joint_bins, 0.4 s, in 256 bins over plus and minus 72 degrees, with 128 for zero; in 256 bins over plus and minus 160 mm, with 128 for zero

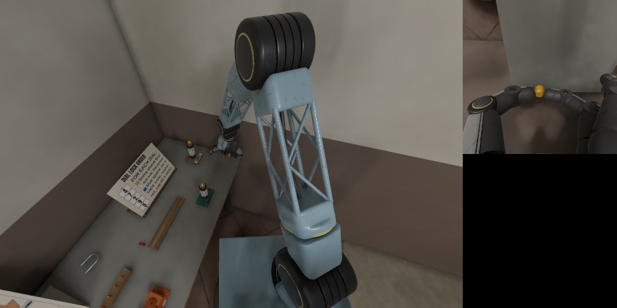R joints -20 35 -2 115 -8 20 -42, 668 184 42, 18 -1 -98, 36 93 5, 13, tips 0 -20 157, 30 112 166, 0 16 159, -30 110 169. Torso joints 452. Base. Camera 18 200 819, 64 -3 -76, -4 -100 0

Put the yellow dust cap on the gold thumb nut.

123 110 130 134 129 143 133 0 128 128 128 128 122 132 128 127 128 128 128 129 128 128 128 128
